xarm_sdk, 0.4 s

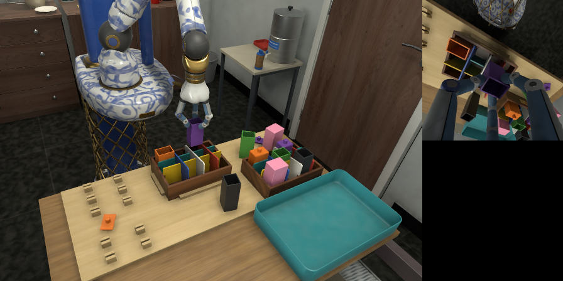R 420 128 194, 1 0 -100, 2 100 0, 34, tips 0 -23 146, 22 12 146, -23 13 146. Base. Camera 1154 -259 758, -67 42 -61, 49 87 6
arm.set_servo_cartesian([420.2, 128.3, 193.5, -179.9, 0.4, 178.7])
arm.set_gripper_position(203)
arm.move_thumb(0.0, -22.7, 145.6)
arm.move_index(22.4, 12.5, 146.1)
arm.move_middle(-23.2, 12.7, 145.9)
base.move(0.0, 0.0, 0.0)

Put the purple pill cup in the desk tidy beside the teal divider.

arm.set_servo_cartesian([418.3, 128.5, 188.8, -180.1, -0.1, 179.0])
arm.set_gripper_position(110)
arm.move_thumb(0.0, -13.1, 141.7)
arm.move_index(5.4, 5.5, 139.1)
arm.move_middle(-6.2, 6.7, 138.9)
base.move(-0.1, 0.1, 0.0)
